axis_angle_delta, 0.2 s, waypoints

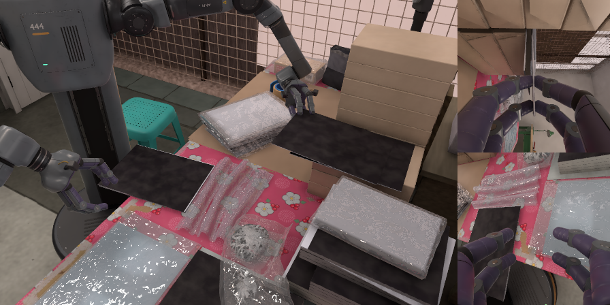R 472 54 162, 2 64 -77, 83 -44 -34, 59, tips 22 -40 176, 22 39 176, -22 39 175, -22 -39 176. L 281 755 183, 99 -14 0, 0 0 100, 0, tips 22 6 175, 22 -8 175, -22 -7 175, -22 8 175. Camera 1267 200 905, -75 21 -63, 27 96 0

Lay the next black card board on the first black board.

right position: 0.0 0.0 0.0; gripper: 6.0; thumb: 0.0 0.0 0.1; index: 0.0 0.0 0.0; middle: 0.0 0.0 0.0; ring: 0.0 0.0 0.0
left position: 0.0 0.1 -0.9; rotation: 0.28 0.46 0.84 0.3; thumb: 0.0 -1.4 -0.7; index: 0.0 1.9 -1.0; middle: 0.0 1.8 -0.9; ring: 0.0 -1.8 -1.0
